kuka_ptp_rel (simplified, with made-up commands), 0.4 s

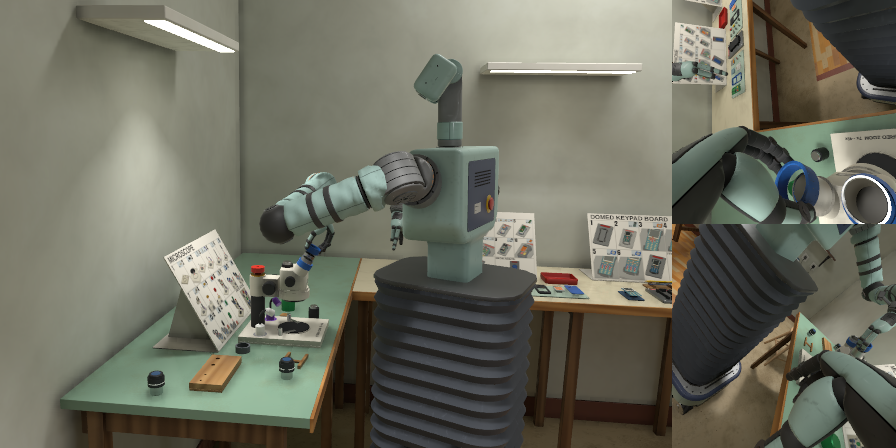R joints 3 74 -8 110 138 -98 -52, 305 -357 221, 0 0 -100, -17 99 0, 59, tips 12 -10 103, 12 88 104, 5 37 62. L joints 60 34 -56 115 89 -99 -1, 405 18 265, 45 23 -86, 21 91 35, 38, tips 13 -10 105, 21 -60 106, 5 -60 106. Torso joints 335. Base. Camera -496 1409 631, 50 -85 -17, -86 -51 2

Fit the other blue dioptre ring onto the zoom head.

R: PTP_REL {A1 0.07, A2 0.00, A3 -0.06, A4 0.04, A5 -0.03, A6 0.01, A7 0.08}
R: GRIP(59.5)
L: PTP_REL {A1 -0.47, A2 -0.20, A3 -0.28, A4 -0.40, A5 -1.09, A6 0.32, A7 -0.63}
L: GRIP(22.7)
